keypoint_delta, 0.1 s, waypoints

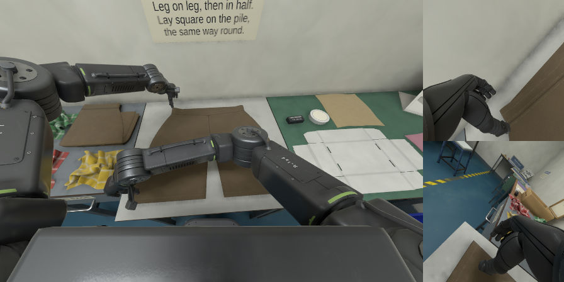R -278 483 117, 0 100 0, -100 0 -5, 48, tips 13 9 105, 18 70 106, 3 69 105, -10 70 102, -23 72 92. L -181 457 540, 1 100 0, -8 0 -100, 57, tips 13 -4 105, 18 -74 106, 3 -74 105, -10 -75 102, -23 -76 91. Base. Head 0 56. Camera 1335, 0 83 56, 100 0 0

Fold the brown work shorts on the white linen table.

R505515500499501500499500500t500499500i500500500m500501500r500500500l500501500 L495531495501499505500499496t500500500i500500500m500500500r500499500l500500500 B500500500 E499500
